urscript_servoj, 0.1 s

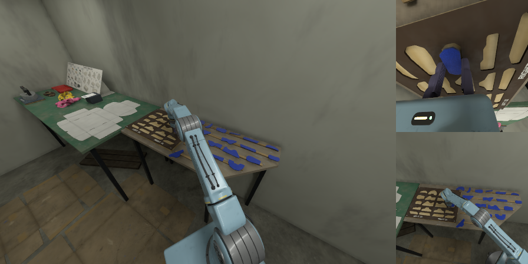R joints 2 61 -3 46 -24 86 -61, 754 -42 42, 0 -3 -100, -52 85 -3, 32. Torso joints 420. Head -26 38. Camera 17 147 620, 71 -35 -62, -44 -90 0
servoj([0.0301, 1.0694, -0.0605, 0.8022, -0.4186, 1.5070, -1.0565])
rq_move(141)
set_torso([0.420])
set_head([-0.4554, 0.6634])

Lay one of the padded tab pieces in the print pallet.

servoj([0.0307, 1.0745, -0.0582, 0.8132, -0.4121, 1.4853, -1.0469])
rq_move(152)
